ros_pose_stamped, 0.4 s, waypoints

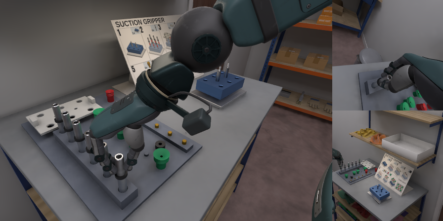R 433 391 104, 0 0 -100, 71 70 0, 8, tips 16 35 124, 24 57 125, 6 59 126. Base. Camera 224 507 365, 57 -62 -54, -71 -70 5
pose: {position: {x: 0.4329, y: 0.3909, z: 0.1043}, orientation: {x: -0.386, y: -0.923, z: 0.001, w: 0.001}}
gripper: {position: 0.0078}
thumb: {thumb_x: 0.0156, thumb_y: 0.0351, thumb_z: 0.1245}
index: {index_x: 0.0241, index_y: 0.0574, index_z: 0.1254}
middle: {middle_x: 0.0063, middle_y: 0.0585, middle_z: 0.1256}
base: {forward: 0.0000, left: 0.0000, turn_left: 0.000}

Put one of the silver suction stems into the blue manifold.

pose: {position: {x: 0.4341, y: 0.3811, z: 0.1363}, orientation: {x: -0.390, y: -0.921, z: 0.001, w: 0.001}}
gripper: {position: 0.0000}
thumb: {thumb_x: 0.0163, thumb_y: 0.0454, thumb_z: 0.1211}
index: {index_x: 0.0229, index_y: 0.0518, index_z: 0.1236}
middle: {middle_x: 0.0061, middle_y: 0.0528, middle_z: 0.1234}
